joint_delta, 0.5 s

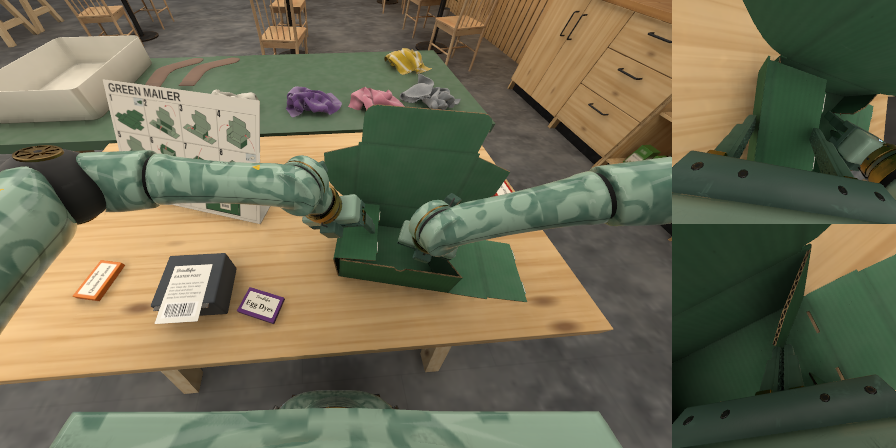R joints 97 38 -122 117 72 -87 142, 471 -208 19, 38 -19 -91, -40 -92 3, 4. L joints 89 22 -99 105 80 -61 96, 477 -39 87, 23 -46 -86, -22 -89 41, 75. Torso joints 284. Base. Head 0 53. Camera 161 0 531, 60 0 -80, 0 -100 0

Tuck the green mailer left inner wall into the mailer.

R495500500496491506500503 L534415448454515375597485 B500500500 E499500
